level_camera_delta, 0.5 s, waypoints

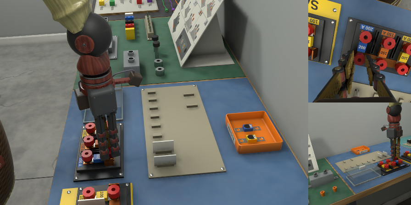R -131 523 575, 0 100 0, -37 -1 93, 23. Camera 583, -2 57 82, 100 4 0

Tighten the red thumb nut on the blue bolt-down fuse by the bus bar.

R501501500500497499515
